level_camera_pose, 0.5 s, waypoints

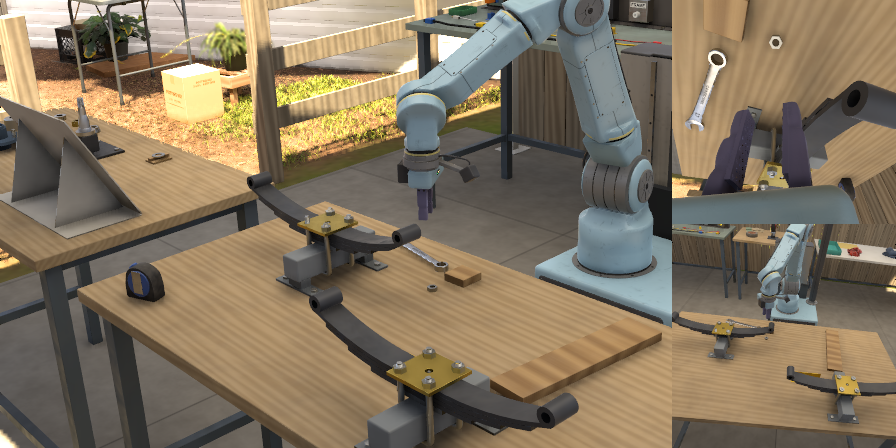R 113 664 1686, -1 100 -1, -31 -1 -95, 26. Camera 824, -3 37 93, 100 7 0
R528666672499600499469499405026

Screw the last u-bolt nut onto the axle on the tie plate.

R531695669500600499496499400026
